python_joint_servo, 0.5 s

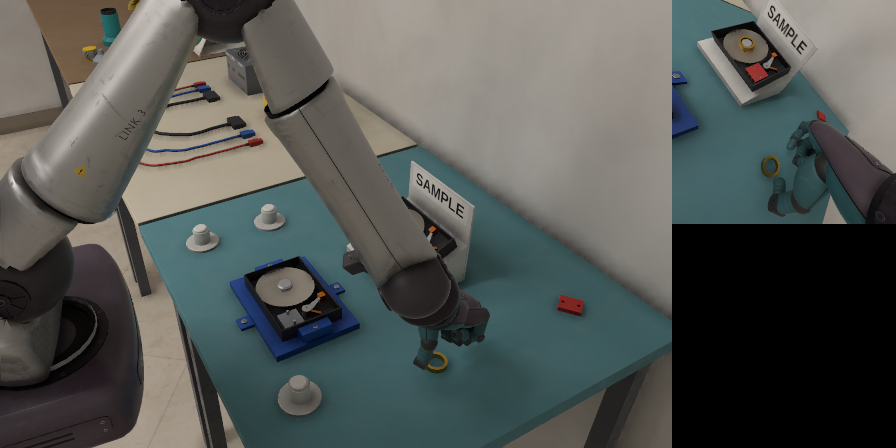R joints 8 43 -14 108 -89 -34 54, 541 -65 37, 0 -1 -100, 87 49 0, 28, tips 16 17 106, 16 77 108, 6 43 74, -10 40 66, -21 39 59. Torso joints 676. Base. Camera 187 -552 668, 31 76 -58, 92 -38 -1
arm.servo_j([0.132, 0.757, -0.243, 1.885, -1.556, -0.597, 0.937])
arm.gripper.move(0.028)
arm.move_thumb(0.016, 0.017, 0.106)
arm.move_index(0.016, 0.077, 0.108)
arm.move_middle(0.006, 0.043, 0.074)
arm.move_ring(-0.010, 0.040, 0.066)
arm.move_little(-0.021, 0.039, 0.059)
torso.move(0.676)
base.move(0.000, 0.000, 0.000)

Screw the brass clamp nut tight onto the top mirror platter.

arm.servo_j([0.142, 0.827, -0.217, 1.871, -1.457, -0.585, 0.835])
arm.move_thumb(0.016, 0.017, 0.107)
arm.move_middle(0.006, 0.044, 0.074)
arm.move_ring(-0.010, 0.040, 0.067)
